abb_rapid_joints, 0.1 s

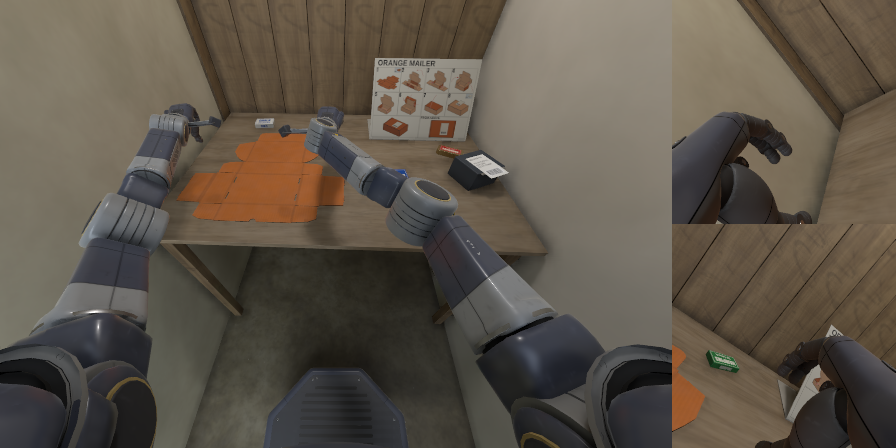R joints -17 83 -71 17 4 -42 72, 829 31 148, 59 -7 -81, 80 -9 59, 66, tips 15 6 125, 24 87 125, 7 88 125, -10 40 66, -21 39 59. L joints 24 83 -51 12 31 -18 20, 845 473 148, 55 21 -81, -76 -29 -59, 57, tips 15 -11 124, 24 -83 126, 6 -83 125, -10 -40 66, -21 -39 60. Torso joints 447. Base. Head 0 50. Camera 112 2 524, 64 0 -77, 0 -100 0
T_ROB_R: MoveAbsJ [-17.0,83.5,-70.5,17.0,4.0,-41.9,71.7], vmax, fine, tool0;
T_ROB_R: g_MoveTo 66.5;
T_ROB_R: Set_thumb [14.9,6.0,124.6];
T_ROB_R: Set_index [24.0,87.2,125.4];
T_ROB_R: Set_middle [6.7,87.7,125.4];
T_ROB_R: Set_ring [-9.8,40.1,66.2];
T_ROB_R: Set_little [-21.4,39.0,59.5];
T_ROB_L: MoveAbsJ [24.4,82.6,-50.5,12.3,31.1,-18.1,19.5], vmax, fine, tool0;
T_ROB_L: g_MoveTo 57.0;
T_ROB_L: Set_thumb [15.2,-10.6,124.3];
T_ROB_L: Set_index [23.8,-82.6,125.6];
T_ROB_L: Set_middle [6.0,-82.7,125.4];
T_ROB_L: Set_ring [-10.1,-40.2,66.0];
T_ROB_L: Set_little [-21.4,-39.3,59.9];
Set_torso [447.2];
Set_base [0.0,0.0,0.0];
Set_head [0.1,49.8];

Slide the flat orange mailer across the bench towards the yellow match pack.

T_ROB_R: MoveAbsJ [-16.9,83.8,-71.2,17.1,4.9,-42.0,71.4], vmax, fine, tool0;
T_ROB_R: g_MoveTo 66.7;
T_ROB_R: Set_thumb [15.0,5.3,124.6];
T_ROB_R: Set_index [24.0,87.4,125.4];
T_ROB_R: Set_middle [6.7,87.9,125.4];
T_ROB_R: Set_ring [-9.8,40.1,65.7];
T_ROB_R: Set_little [-20.6,39.0,59.8];
T_ROB_L: MoveAbsJ [24.7,82.5,-50.3,13.1,30.5,-18.7,19.9], vmax, fine, tool0;
T_ROB_L: g_MoveTo 57.4;
T_ROB_L: Set_thumb [15.3,-10.4,124.3];
T_ROB_L: Set_index [23.7,-82.8,125.6];
T_ROB_L: Set_middle [6.8,-83.4,125.4];
T_ROB_L: Set_ring [-10.0,-40.2,65.6];
T_ROB_L: Set_little [-21.1,-39.3,60.1];
Set_torso [423.8];
